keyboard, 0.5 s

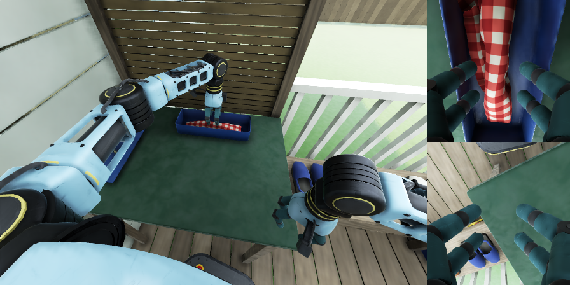R 199 444 109, 0 100 1, -83 0 56, 36, tips 18 -26 131, 19 26 131, -19 26 131, -19 -26 131. L 0 472 537, -1 100 0, 15 0 99, 43, tips 18 29 131, 19 -30 131, -19 -30 131, -19 29 131. Base. Head 23 50. Camera 1364, 0 76 64, 100 0 0

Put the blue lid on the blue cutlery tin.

L> a1 r54 s2 x1
